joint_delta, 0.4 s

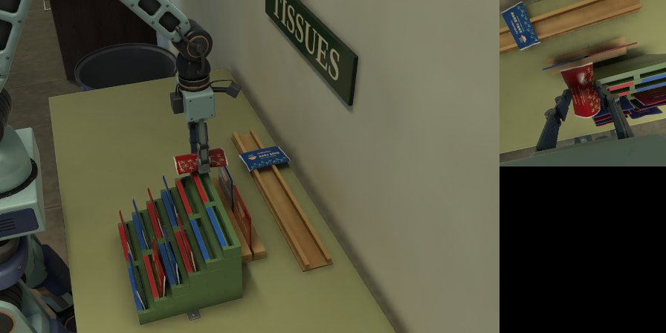R joints 10 21 13 119 -8 41 8, 444 6 187, 0 -1 -100, 0 -100 1, 57. Torso joints 431. Base. Camera 218 -1031 971, 25 75 -61, 95 -32 -1

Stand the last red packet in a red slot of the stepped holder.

R498503499499498499502499 B500500500
